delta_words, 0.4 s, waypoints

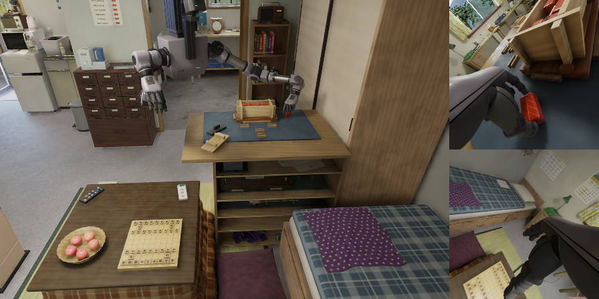R -314 523 1247, 0 100 0, 54 0 -84, 96, tips 15 -12 123, 26 105 124, 5 106 125, -16 106 122, -40 102 103. L 455 874 1932, 0 100 0, 61 0 79, 37, tips 15 -10 124, 23 -80 126, 5 -44 68, -11 -40 60, -27 -38 55. Base. Camera 914, 0 52 85, 100 1 0

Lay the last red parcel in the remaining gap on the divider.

Rt500500500 L left 4 up 41 near 2 cw 1 close 16t501494499i500504500m500500498r500499499l500499499
